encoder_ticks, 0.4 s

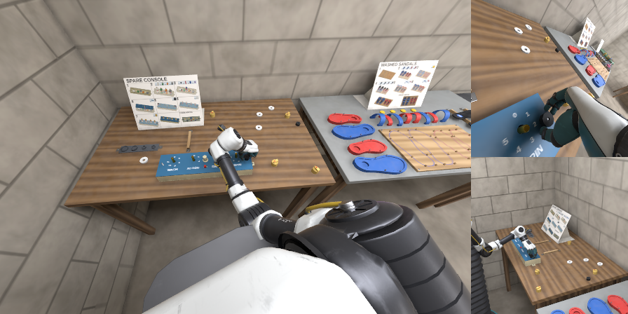R joints 21 -5 81 -41 -95 76, 482 -294 73, -1 1 -100, 16 -99 -1, 31, tips 13 23 124, 25 69 125, 5 69 125, -10 41 58, -22 41 52. Torso joints 428. Base. Head -25 52. Camera 62 -34 704, 55 -26 -79, -42 -91 0
2284,1987,2971,1577,971,2915,31,13,23,124,25,69,125,5,69,125,-10,41,58,-22,41,52,428,0,0,2048,1763,2641

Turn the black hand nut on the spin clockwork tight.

2152,2091,3195,1906,1174,2354,31,15,24,124,24,70,126,6,69,125,-10,40,64,-21,39,58,428,0,0,2048,1764,2640
